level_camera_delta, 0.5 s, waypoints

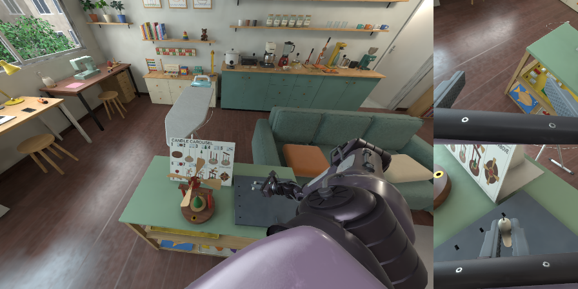R 231 746 456, -61 60 51, 63 -1 77, 13. L -413 527 -155, -45 56 70, 78 -13 61, 110. Base. Head -34 43. Camera 874, 1 69 73, 100 -1 0

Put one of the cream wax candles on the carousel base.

R318525502499433501488 L500500500 B500500500 E501500
